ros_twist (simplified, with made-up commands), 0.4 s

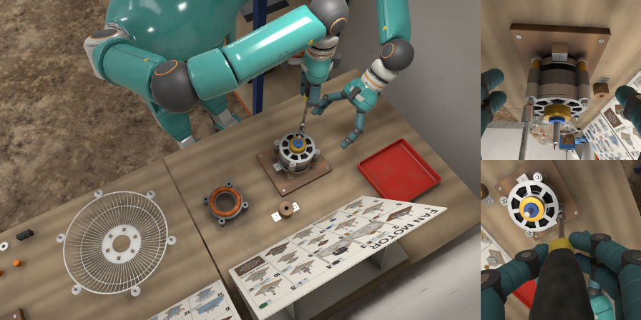R 480 54 254, 0 1 -100, -74 67 1, 15, tips 0 -17 145, 12 15 145, -12 16 146. L 533 111 125, -12 -56 -82, 97 -23 1, 105, tips 0 61 146, 12 -60 147, -12 -61 147. Base. Camera 777 -405 930, -37 29 -88, 66 75 -3

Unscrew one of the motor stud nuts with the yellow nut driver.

right_twist: {linear: {x: -0.002, y: -0.004, z: 0.001}, angular: {x: 0.00, y: 0.00, z: -2.24}}
right_gripper: {position: 0.000}
right_thumb: {thumb_x: 0.000, thumb_y: 0.000, thumb_z: 0.000}
right_index: {index_x: 0.000, index_y: 0.000, index_z: 0.000}
right_middle: {middle_x: 0.000, middle_y: 0.000, middle_z: 0.000}
left_twist: {linear: {x: 0.000, y: 0.000, z: 0.000}, angular: {x: 0.00, y: 0.00, z: 0.00}}
left_gripper: {position: 0.105}
left_thumb: {thumb_x: 0.000, thumb_y: 0.000, thumb_z: 0.000}
left_index: {index_x: 0.000, index_y: 0.000, index_z: 0.000}
left_middle: {middle_x: 0.000, middle_y: 0.000, middle_z: 0.000}
cmd_vel: {linear: {x: 0.000, y: 0.000}, angular: {z: 0.000}}
